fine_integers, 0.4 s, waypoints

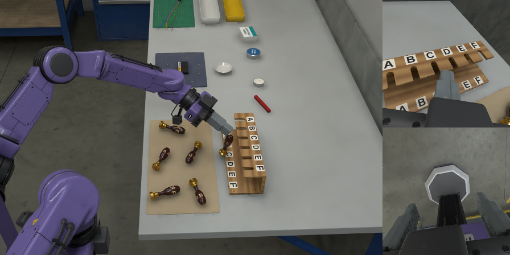R 357 -41 1109, 0 0 -100, 0 -100 0, 94. L 650 491 956, 78 -42 -47, -47 -88 1, 0. Base. Camera 536 -476 1867, 1 73 -68, 100 -1 0
35692,-4125,110947,-31412,28,-14,9400,64964,49066,95620,24206,-5981,14505,0,0,0,0

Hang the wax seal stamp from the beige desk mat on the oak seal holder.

35693,-4135,110945,-31411,28,-16,9400,62776,49824,92200,24442,-7102,13191,0,-2,-1,0
